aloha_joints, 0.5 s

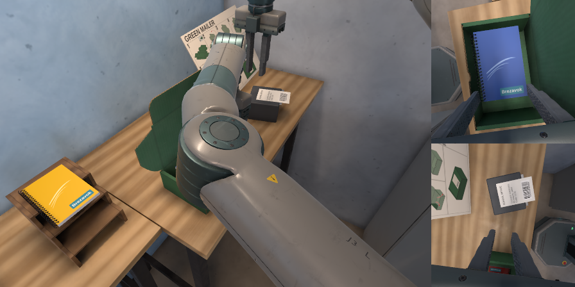R joints 128 40 -124 79 -62 88 -57, 666 -353 214, 0 0 -100, -100 4 0, 34. L joints 99 -11 -95 56 -83 98 -26, 651 -128 86, 1 17 -99, 100 -4 0, 98. Torso joints 620. Base. Camera 353 309 574, 43 -60 -67, -83 -56 -3
[1.734, -0.190, -1.654, 0.975, -1.454, 1.716, -0.454, 0.77, 2.228, 0.700, -2.167, 1.387, -1.074, 1.536, -0.999, 0.26, 0.620, 0.000, 0.000, 0.000]

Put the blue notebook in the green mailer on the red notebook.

[1.655, -0.178, -1.689, 0.994, -1.499, 1.635, -0.444, 0.88, 2.229, 0.700, -2.167, 1.388, -1.074, 1.535, -0.999, 0.26, 0.620, 0.000, 0.000, 0.000]
